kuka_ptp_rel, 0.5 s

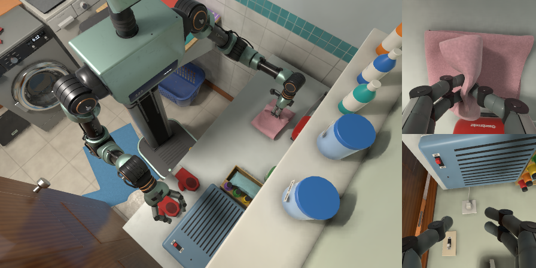R joints -4 12 137 7 -83 -81, 510 -259 1144, 77 0 -64, 0 100 0, 45, tips 0 -32 145, 12 31 146, -12 30 146. L joints 13 36 82 41 -93 -91, 486 449 952, 6 -10 -99, -5 99 -10, 1, tips 0 7 143, 12 -11 146, -12 -9 145. Torso joints 871. Base. Camera 605 -218 2033, -27 25 -93, 69 72 0

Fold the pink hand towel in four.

R: PTP_REL {A1 0.01, A2 -0.06, A3 0.00, A4 -0.04, A5 -0.02, A6 -0.05}
R: GRIP(45.4)
L: PTP_REL {A1 1.33, A2 0.40, A3 -4.90, A4 0.12, A5 1.57, A6 -3.06}
L: GRIP(0.0)
